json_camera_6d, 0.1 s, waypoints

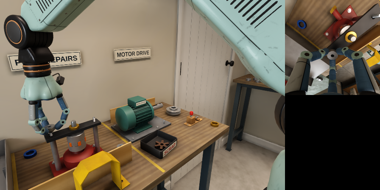R -267 91 469, 1 95 31, 82 17 -54, 23, tips 0 -19 146, 17 10 146, -17 10 146. Base. Camera 390, -2 -95 -31
{"arm": {"position": [-0.267, 0.091, 0.469], "rotation": [0.570, -0.259, 0.780, 0.822, 0.171, -0.544], "gripper": 0.023, "thumb": [0.000, -0.019, 0.146], "index": [0.017, 0.010, 0.146], "middle": [-0.017, 0.010, 0.146]}, "base": [0.000, 0.000, 0.000]}

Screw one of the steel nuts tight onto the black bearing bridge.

{"arm": {"position": [-0.267, 0.089, 0.468], "rotation": [0.576, -0.257, 0.776, 0.817, 0.168, -0.551], "gripper": 0.008, "thumb": [0.000, -0.004, 0.138], "index": [-0.004, -0.002, 0.134], "middle": [0.004, -0.003, 0.133]}, "base": [0.000, 0.001, 0.000]}
